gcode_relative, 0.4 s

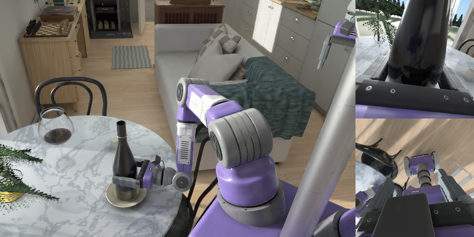R 427 46 526, 0 0 -100, 0 -100 0, 94. L 46 575 122, -41 91 -1, 91 41 -2, 88. Camera -471 19 835, 71 45 -55, 56 -83 4

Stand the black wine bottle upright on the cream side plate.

T2 G91 G1 X0.0 Y-0.3 Z-2.5 A0.9 B-0.5 C-0.8 S94.0
